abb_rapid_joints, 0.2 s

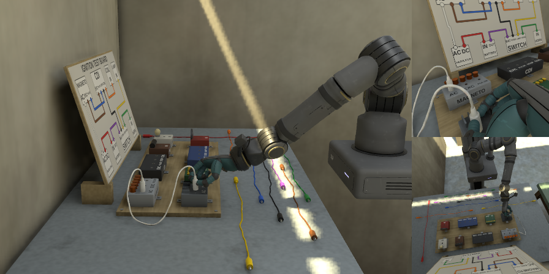R joints -73 61 -51 111 26 -18 99, 572 195 63, 61 50 -62, 64 -77 1, 3, tips 17 27 91, 16 48 92, 6 38 53. Torso joints 522. Base. Camera 536 1273 470, 1 -97 -26, -100 -1 1
MoveAbsJ [-73.5,60.5,-50.9,111.1,25.6,-18.4,99.1], vmax, fine, tool0;
g_MoveTo 3.0;
Set_thumb [16.6,27.1,91.2];
Set_index [15.9,47.6,91.6];
Set_middle [5.7,37.9,53.1];
Set_torso [521.9];
Set_base [0.0,0.0,0.0];

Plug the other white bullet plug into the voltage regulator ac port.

MoveAbsJ [-73.4,61.1,-50.6,110.8,25.9,-18.4,99.2], vmax, fine, tool0;
g_MoveTo 0.0;
Set_thumb [17.7,49.0,76.3];
Set_index [19.4,28.5,77.5];
Set_middle [5.7,38.0,53.1];
